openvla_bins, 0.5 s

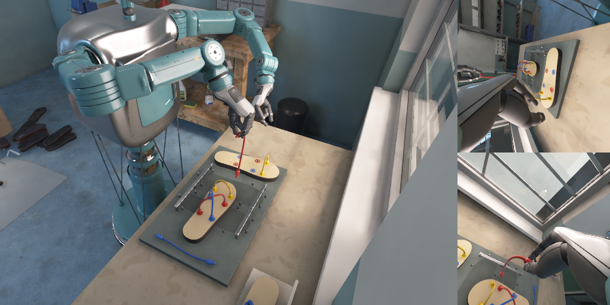R 30 -57 827, -4 75 66, 78 43 -46, 1, tips 15 35 124, 16 58 126, 7 45 64. L 153 -125 1146, 43 86 29, 65 -52 56, 9, tips 15 -30 124, 15 -64 126, 6 -44 75. Base. Camera 817, 3 -76 -65

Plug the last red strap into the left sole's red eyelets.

166 81 187 127 132 131 0 128 128 128 128 128 128 128 128 128 127 129 127 126 129 129 24 128 128 128 128 128 128 128 128 128 128 128 128
